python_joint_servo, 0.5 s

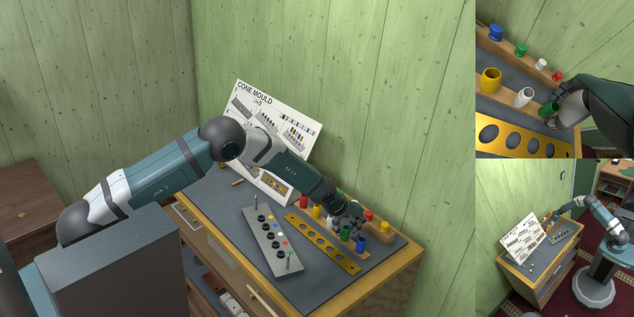R joints 104 60 78 6 0, -96 -675 920, 0 0 -100, -25 -97 0, 32, tips 15 23 124, 23 70 125, 7 70 125. Torso joints 740. Base. Camera -685 149 1918, 64 -47 -60, -60 -80 -1
arm.servo_j([1.820, 1.040, 1.358, 0.100, 0.001])
arm.gripper.move(0.032)
arm.move_thumb(0.015, 0.023, 0.124)
arm.move_index(0.023, 0.070, 0.125)
arm.move_middle(0.007, 0.070, 0.125)
torso.move(0.740)
base.move(0.000, 0.000, 0.000)

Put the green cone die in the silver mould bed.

arm.servo_j([1.820, 1.057, 1.351, 0.088, 0.002])
arm.gripper.move(0.021)
arm.move_thumb(0.015, 0.029, 0.124)
arm.move_index(0.023, 0.065, 0.125)
arm.move_middle(0.007, 0.063, 0.125)
